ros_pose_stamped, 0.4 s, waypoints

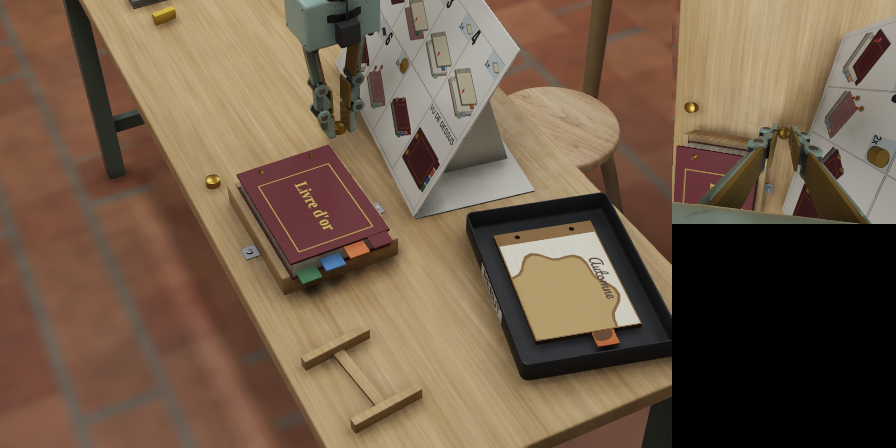R 720 -529 62, 1 -1 -100, -100 -2 -1, 22. Camera 1245 753 1130, -27 -68 -68, -91 41 -5
pose: {position: {x: 0.7196, y: -0.5286, z: 0.0624}, orientation: {x: -0.715, y: 0.699, z: -0.005, w: 0.000}}
gripper: {position: 0.0217}

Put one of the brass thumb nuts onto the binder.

pose: {position: {x: 0.7502, y: -0.4963, z: 0.1311}, orientation: {x: -0.830, y: 0.558, z: 0.001, w: 0.001}}
gripper: {position: 0.0094}
